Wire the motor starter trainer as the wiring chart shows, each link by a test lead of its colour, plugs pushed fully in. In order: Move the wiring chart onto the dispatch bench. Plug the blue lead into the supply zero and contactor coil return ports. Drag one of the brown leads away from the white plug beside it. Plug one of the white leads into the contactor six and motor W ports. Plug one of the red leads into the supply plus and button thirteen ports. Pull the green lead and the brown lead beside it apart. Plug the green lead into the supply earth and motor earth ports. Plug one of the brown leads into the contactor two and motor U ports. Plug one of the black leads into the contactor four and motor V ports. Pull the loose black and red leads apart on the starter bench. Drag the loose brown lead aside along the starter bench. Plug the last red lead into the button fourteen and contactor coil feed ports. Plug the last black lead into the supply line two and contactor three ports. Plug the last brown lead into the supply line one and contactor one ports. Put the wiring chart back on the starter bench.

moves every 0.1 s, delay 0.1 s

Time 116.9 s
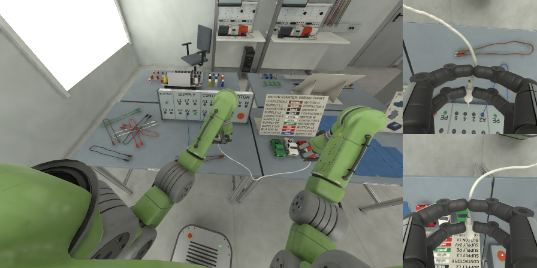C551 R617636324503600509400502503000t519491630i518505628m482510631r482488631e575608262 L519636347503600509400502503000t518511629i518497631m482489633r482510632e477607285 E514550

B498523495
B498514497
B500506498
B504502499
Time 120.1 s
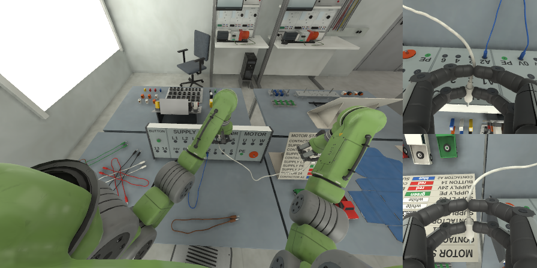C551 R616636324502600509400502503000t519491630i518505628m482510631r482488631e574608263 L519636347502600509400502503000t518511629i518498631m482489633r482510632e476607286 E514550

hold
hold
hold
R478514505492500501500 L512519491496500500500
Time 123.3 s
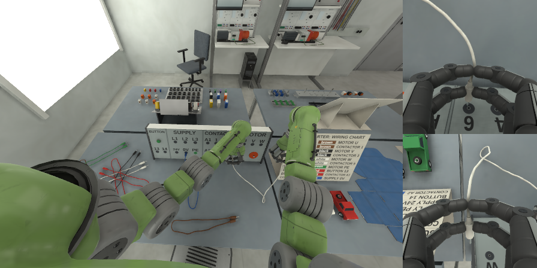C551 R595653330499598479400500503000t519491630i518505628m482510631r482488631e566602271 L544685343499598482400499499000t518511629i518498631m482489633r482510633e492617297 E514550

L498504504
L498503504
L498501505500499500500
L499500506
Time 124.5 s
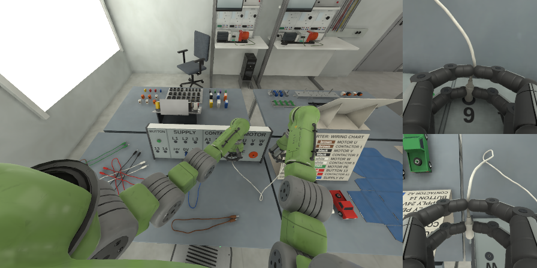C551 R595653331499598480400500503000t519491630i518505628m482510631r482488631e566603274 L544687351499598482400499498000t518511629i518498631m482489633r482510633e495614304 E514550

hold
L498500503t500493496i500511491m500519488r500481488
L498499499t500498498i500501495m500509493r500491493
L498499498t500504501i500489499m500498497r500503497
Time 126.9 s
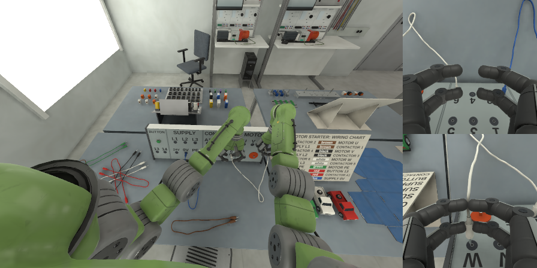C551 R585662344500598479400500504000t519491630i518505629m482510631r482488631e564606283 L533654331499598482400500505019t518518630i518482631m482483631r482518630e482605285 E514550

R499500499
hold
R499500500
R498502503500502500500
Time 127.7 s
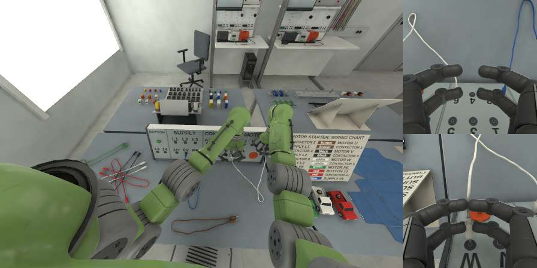C551 R584665347499598479400500507000t519491630i518505629m482510631r482488631e564608285 L533654331499598482400500505019t518518630i518482631m482483631r482518630e482604285 E514550

R500501505
R499499505
R499498505
R499499506
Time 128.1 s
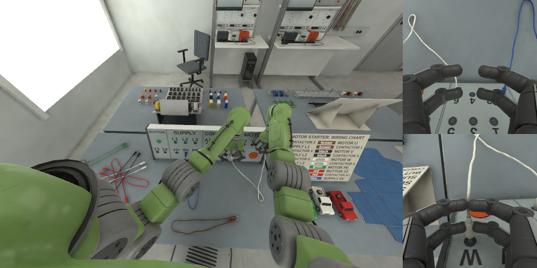C551 R584666350499598479400500507000t519491630i518505629m482510631r482488631e564608288 L533654331499598482400500505019t518518630i518482631m482483631r482518630e482604285 E514550

R499499508
R500500508
R500501508
R499500507
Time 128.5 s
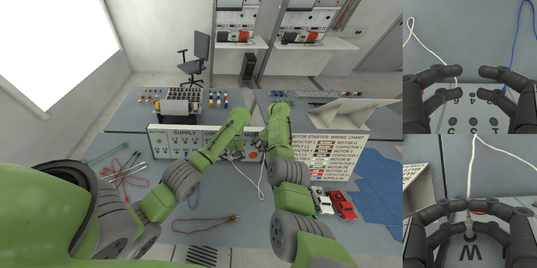C551 R585666353499598479400500507000t519491630i518505629m482510631r482488631e565606291 L533654332499598482400500505019t518518630i518482631m482483631r482518630e482604286 E514550

hold
hold
R499499501500500500500 Lt500503500i500497500m500497500r500503500
R500500499t499504497i500494496m500489493r500512493 Lt500508501i500491500m500491500r500508500
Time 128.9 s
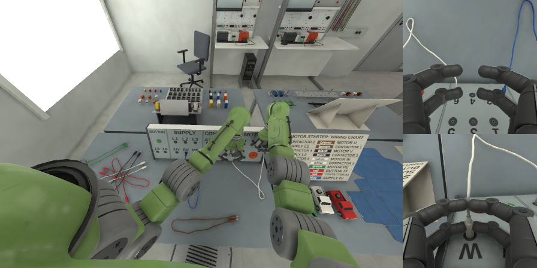C551 R584667354499598479400500507000t519491630i518505629m482510631r482488631e565606293 L533654332499598482400500505020t518518630i518482631m482482631r482518630e483604287 E514550

R500500499499500500500t499497499i500504500m500499497r500503497 Lt500513502i500487500m500487500r500513500
R499498500t500492501i500511502m500507500r500496500 Lr500510500
R499492500t500492501i500513502m500507500r500495500
R498484497i500509502m500507500r500495500 L495499500501499500500
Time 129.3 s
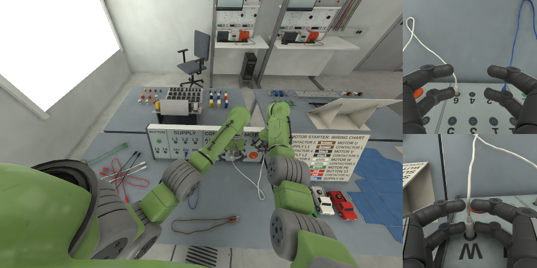C551 R585667353499598478400500507010t518486630i518512630m482514630r482485631e565606291 L533654331499598482400500505044t518531632i518470631m482470631r482530631e482604285 E514550

R498477487m500503500r500497500 L476499507501496500500t500500499
R495474477500499500500i500501500r500499500 L454498516501492501500
R481477470501493501500 L441498521502489502500
R465484469502486503500 L439498522502488502500
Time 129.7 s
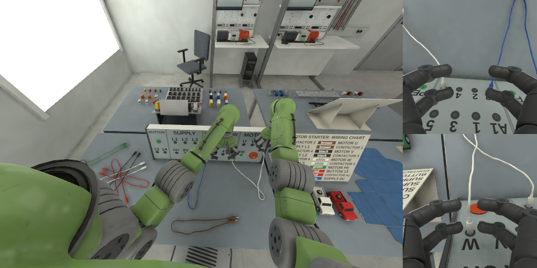C551 R583658347499598479400500506019t518482630i518518631m482518631r482482631e563603286 L520654336500599483400499497046t518531631i518469631m482469631r482531631e477605284 E514550

R451491475503479504500 L438499523502488502500t500500499
R443495481504475504500m500499500 L439499523502489502500e479505504
R440497485504473504500 L439499523502489503500e480506505
R440498485504472504500 L439499522502488503500
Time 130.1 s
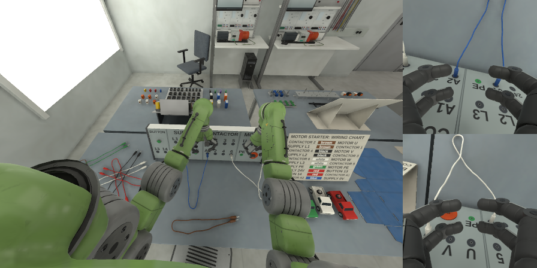C551 R563653338500599486403496475019t518482630i518518631m482518631r482482631e555605273 L496654346500599486402498480046t518531630i518469631m482469631r482531631e467605285 E514550

R440498485504472504500 L438499519503488502500
R439498484504472503500 L438499516503488502500
R440497483504472503500 L437498511502488502500
R440497483505472502500e482510485 L436498506502488502500e489499503
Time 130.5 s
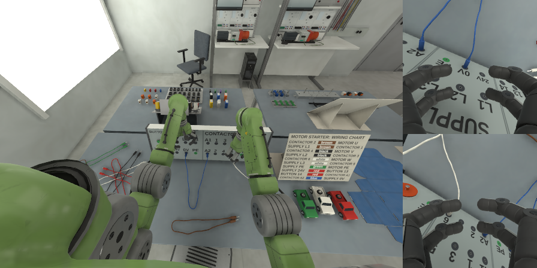C551 R538653332501600492421496439019t518482630i518518631m482517631r482482631e546608263 L470653354501599489407496463046t518531630i518469631m482469631r482531631e459607286 E514550

R440498484505472502500 L436499501502489502500
R445498485504474501500 L436499498502489502500
R466497490502484501500 L436498496503488502500
R487499496 L436499493502488502500
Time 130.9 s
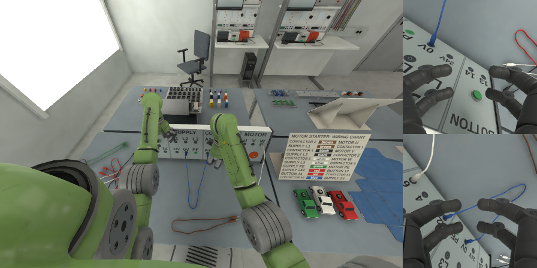C551 R515651327501600499450500414019t518482630i518518631m482517631r482482631e539610257 L443652355501600491415496448046t518531630i518469631m482469631r482531631e451606286 E514550

L438499488502488502500
R502500499500500501500 L439498484502488502500
L441498479502489502500
L441498476502489502500
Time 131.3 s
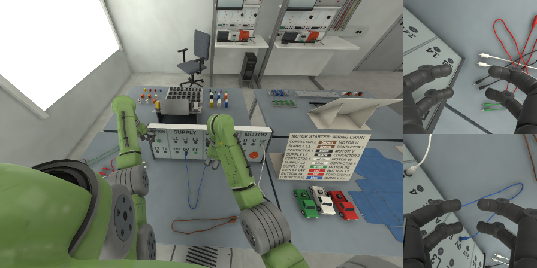C551 R514651326500600499451500413019t518482630i518518631m482517631r482482631e538610256 L417652350501600494425497434046t518531630i518469631m482469631r482531631e442607283 E514550

L440498477502488501500
L438498481502488501500
L437498486502488501500
L438499490502488502500
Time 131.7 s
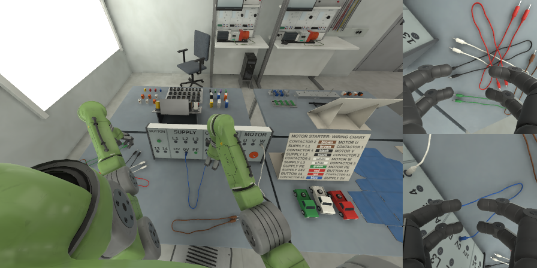C551 R514651327500600500451500413019t518482630i518518631m482517631r482482631e538610257 L391652342501600497437499422046t518531630i518469631m482469631r482531631e434608282 E514550

L437498493502488502500
L441497494502489501500
L463497496
L487498497501498502500
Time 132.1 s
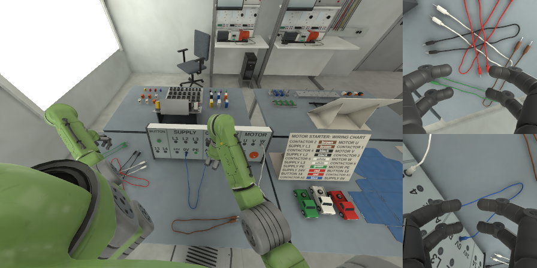C551 R514651326500600499451500413019t518482630i518518631m482517631r482482631e538610256 L366651339502600500451501413046t518531630i518469631m482469631r482531631e420605285 E514550

hold
hold
hold
hold
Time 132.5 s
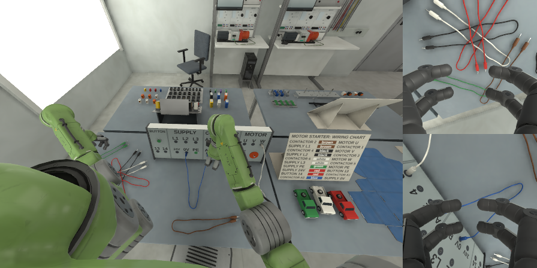C551 R514651327500600499451500413019t518482630i518518631m482517631r482482631e538610257 L365651339500600500451500413046t518531630i518469631m482469631r482531631e418606286 E514550

L500500500
L501500500
hold
R502499498
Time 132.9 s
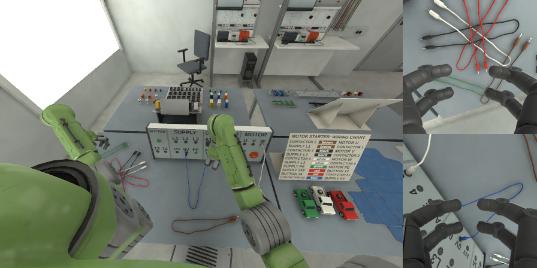C551 R514651326500600499451500413019t518482630i518518631m482517631r482482631e539610257 L365652339500600500451500413046t518531630i518469631m482469631r482531631e419606286 E514550

hold
hold
R501500499 B500502500
B500506502
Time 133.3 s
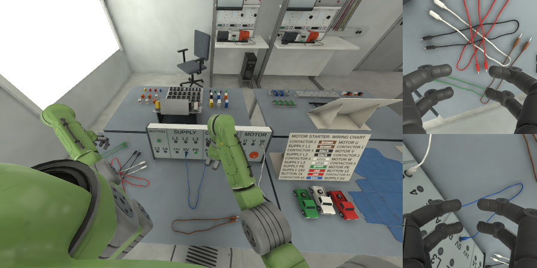C551 R514651326500600499451500413019t518482630i518518631m482517631r482482631e538610257 L365651339500600500451500413046t518531630i518469631m482469631r482531631e418606286 E514550

B499513504
B499520506
B499527508
B498534510
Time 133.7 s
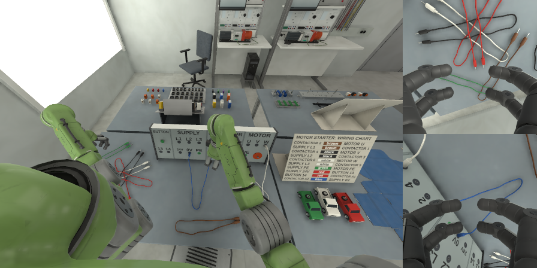C551 R514651327500600499451499413019t518482630i518518631m482517631r482482631e538610256 L364651340500600500451500413046t518531630i518469631m482469631r482531631e418606286 E514550

B498540512
B498545514
B497549515
B496553516
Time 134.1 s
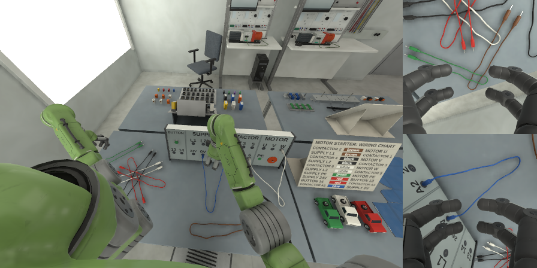C551 R514651327500600499451500413019t518482630i518518631m482517631r482482631e541610256 L365651339500600500451500413046t518531630i518469631m482469631r482531631e421606286 E514550

B497555517
B497557518
B497559518
B496559517
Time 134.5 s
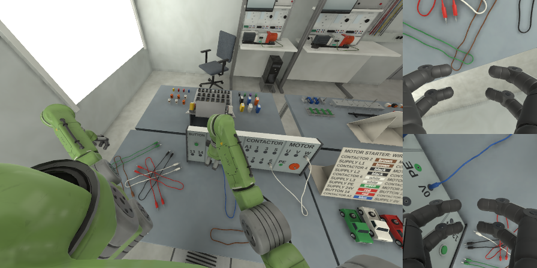C551 R514651326500600499451500413019t518482630i518518631m482517631r482482631e541610256 L365651339500600500451500413046t518531630i518469631m482469631r482531631e421606286 E514550

B496558517
B497557517
B497555517
B497552516
